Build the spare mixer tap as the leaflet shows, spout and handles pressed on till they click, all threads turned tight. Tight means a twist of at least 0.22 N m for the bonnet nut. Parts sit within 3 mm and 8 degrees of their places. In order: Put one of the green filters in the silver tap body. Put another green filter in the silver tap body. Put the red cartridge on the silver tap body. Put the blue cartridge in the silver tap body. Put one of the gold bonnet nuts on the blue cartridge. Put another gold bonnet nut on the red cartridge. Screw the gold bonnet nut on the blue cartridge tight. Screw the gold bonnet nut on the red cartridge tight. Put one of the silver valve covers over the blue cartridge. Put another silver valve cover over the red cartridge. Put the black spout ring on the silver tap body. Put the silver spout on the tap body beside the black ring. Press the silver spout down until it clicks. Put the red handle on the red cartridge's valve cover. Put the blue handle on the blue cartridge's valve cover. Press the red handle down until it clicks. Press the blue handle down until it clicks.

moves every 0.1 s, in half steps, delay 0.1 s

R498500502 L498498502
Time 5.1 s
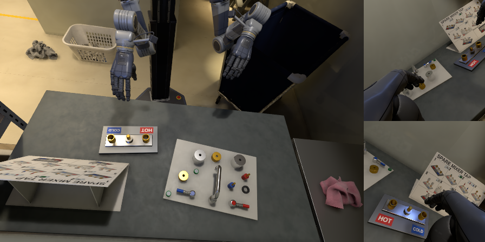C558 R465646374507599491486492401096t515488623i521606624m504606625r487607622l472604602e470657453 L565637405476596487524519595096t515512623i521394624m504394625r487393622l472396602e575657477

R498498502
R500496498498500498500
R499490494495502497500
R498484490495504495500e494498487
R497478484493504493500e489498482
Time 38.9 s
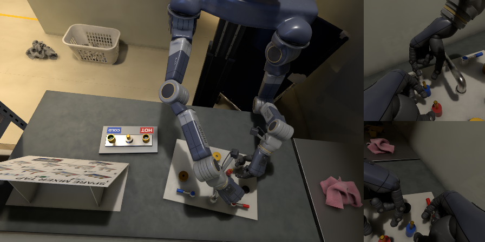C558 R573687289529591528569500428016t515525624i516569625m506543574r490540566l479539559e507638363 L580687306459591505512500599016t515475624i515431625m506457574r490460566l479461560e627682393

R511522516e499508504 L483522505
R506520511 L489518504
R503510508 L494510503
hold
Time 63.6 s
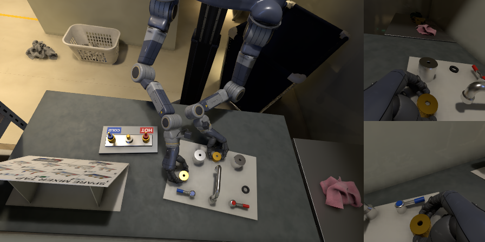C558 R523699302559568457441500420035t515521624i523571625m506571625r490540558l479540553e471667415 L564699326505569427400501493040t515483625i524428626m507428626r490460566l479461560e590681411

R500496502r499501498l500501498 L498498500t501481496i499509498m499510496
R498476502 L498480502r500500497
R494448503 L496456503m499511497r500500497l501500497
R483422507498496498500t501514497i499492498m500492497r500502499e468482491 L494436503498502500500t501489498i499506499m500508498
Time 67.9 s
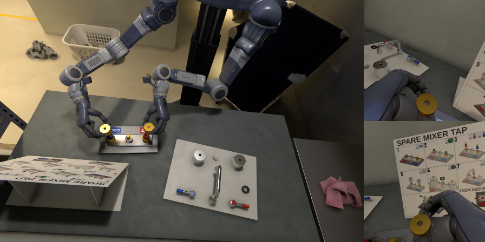C558 R441674339570568480472500404035t515520624i524570625m506571625r490543556l478542551e437660446 L484674343448569450431500572035t513480624i523431625m506429625r490457556l478458551e563671403

R506520501 L490502488498500500500
R502530502 L495512497
R502532502 L500522502
R502526502 L505530503
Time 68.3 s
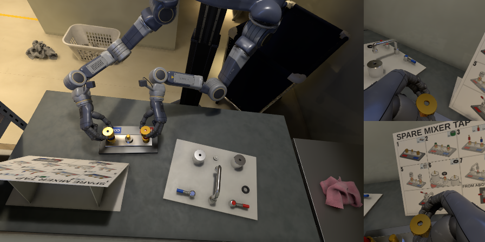C558 R441680339570568480472500404035t515520624i524570625m506571625r490543556l478542551e439662446 L481676341448568449431501572035t513480624i523431625m506429625r490457556l478458551e561669402

R502520502 L504530501500500500500
R502518502 L502526502
R502518502 L500522502t503483496
R502518502 L500522502
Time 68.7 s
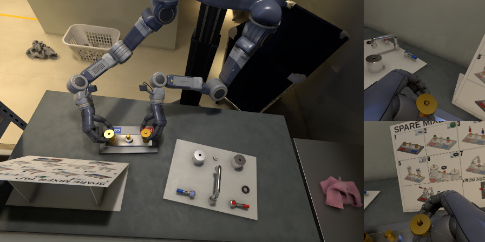C558 R442685339570568480472500404035t515520624i524570625m506571625r490543556l478542551e441664446 L482683341448569449431501572035t513480624i523431625m506429625r490457556l478458551e562670403

R502514502e498498500 L500518502
L502518502
L502514502
hold
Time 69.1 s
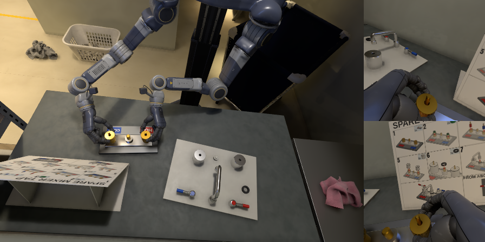C558 R442687339570568480472500404035t515521624i524571625m507571625r490543556l478542551e441664446 L481687341448569449431501572035t514480624i523431625m506429625r490457556l478458551e563671404

hold
R502498502t501512498i499493499m500494499 L502498500t501487498i500506499m500506499
R502496502t500504500i500498500m500498500 L502494500t500495500i500502500m500502500
R502494502t500499500i500501500m500501500 L502492500t500501500i500499500m500499500
R502492502t500498500i500502500m500502500 L502488502t500502500i500498500m500498500
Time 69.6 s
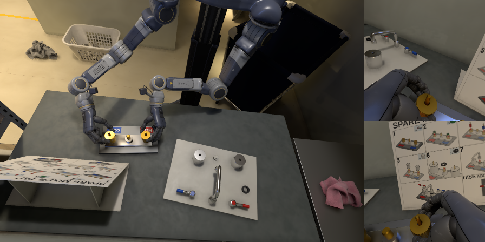C558 R441687339570568480472500404036t515520624i524571626m507572626r490543556l478542551e441664446 L481687341448569449431501572037t514481624i524431625m506429626r490457556l478458551e563671404

R502494502499498504500t500497500i500503500m500503500 L502472502t501503500i500496500m500497500
R502494502499496508500t500496500i500504500m500504500 L502454502t501504500i500495500m500496500
R504496501500496510500t500489500i500512500m500512500r500498504l500499504 L505440503t501508500i500489500m500490500r500502504l500502504
R504498501500494512500t500487500i500515500m500515499r500499504l500499503 L507434503500502500500t500505500r500501504l500501503
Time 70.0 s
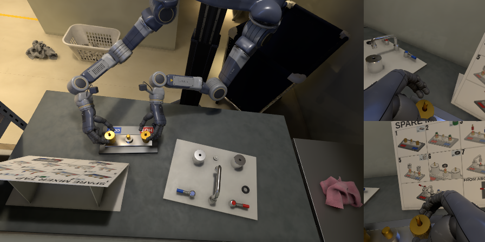C558 R441687339568571481474499403044t515516624i524575626m507575626r490543556l478542551e441663446 L481680341448569449431501572044t515485624i524426625m506425626r490457556l478458551e562670403

R506498499501490518500t500490500r500498507l501498506 L516442501500512500500t500503500i500493500r500502507l501502506
R508496499503488526500r500500504l500499503 L528456499500524500500r500500504l501500503e534512488
R508496501502486532500r500500504l500500503 L536468500500532500500r500500504l500500503
R508496501502484534500r500500502l500500502 L539472503500536500500r500500502l500500502
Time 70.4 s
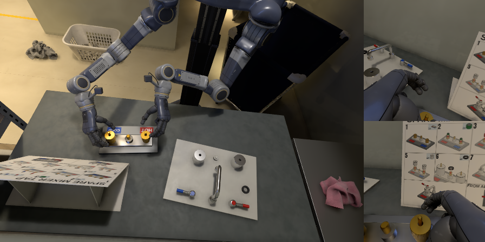C558 R442687339557581487482497402069t515505624i524589626m507589625r490541562l478540557e439661445 L485669341442569456440501580057t515489624i524418625m506417626r490459562l479460557e564670401

R510496500502482534500r500500502 L539474503500536500500r500500502
R508496501502482534500 L539476501500536500500
R506498501502484534500r500499501l501500501 L539476501500536500500r500501501l500500501
R508496501502484532500r500499501e484478491 L539476501500536502500r500501501
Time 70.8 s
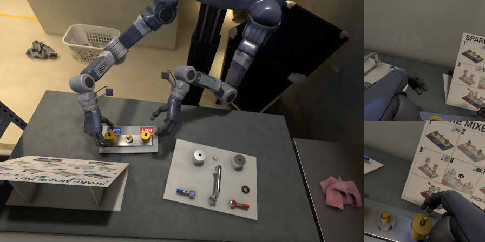C558 R442687339535593494496495400070t515504624i524589626m507589625r490541565l478539558e436658443 L493663342433569474465501594057t515489624i524418625m506417626r490459565l478460558e576676402

R510498500502484532500 L539476501502536502500
R508498501502484532500r500500501 L539476501500536500500r500500501l501501501
R508498501501488526500 L537476502500536500500
R504498501501492518500 L535476500500534500500
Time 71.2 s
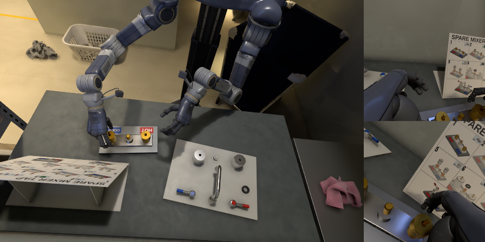C558 R443687339512599499509498400070t515504624i524589626m507589625r490540566l479540559e434654441 L501658343428569494492500600057t515489624i524418625m506417626r490460566l479461559e584678403

R504498501500494510500 L531478501500530500500
R504498501499496506500 L525482502500524500500
R502500502501496506500 L517488503500516500500
R502500502501498506500 L511494502500510500500
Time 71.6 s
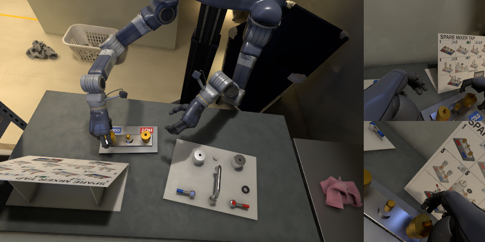C558 R443687339504600499513499401070t515504624i524589626m507589625r490541566l479540559e433653441 L506654343428569509512500599057t515489624i524418625m506417626r490460566l479461560e587677401

R502498502501498506500
R505498503499498504500
R502498502498498502500
hold
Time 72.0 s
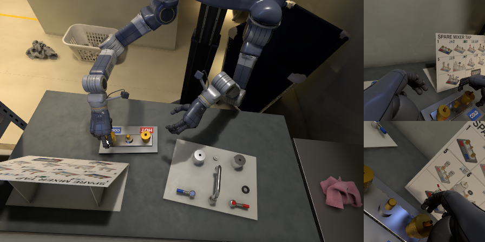C558 R443687339500600499515499401070t515504624i524589626m507589625r490541566l479540559e433653440 L507654343428569511515500599057t515489624i524418625m506417626r490460566l479461560e588677400

hold
L502498502
hold
R503496504
R506494501
R525496483
